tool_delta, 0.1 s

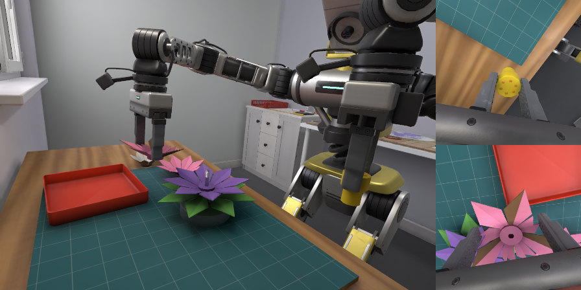R -142 155 505, -4 100 -3, -60 0 80, 86. L 191 114 299, 0 100 0, 66 0 75, 32. Base. Camera 1057, 2 26 96, 100 -7 0

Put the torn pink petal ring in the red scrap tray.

R529541516500502514497 L500500500500500500469 B500500500
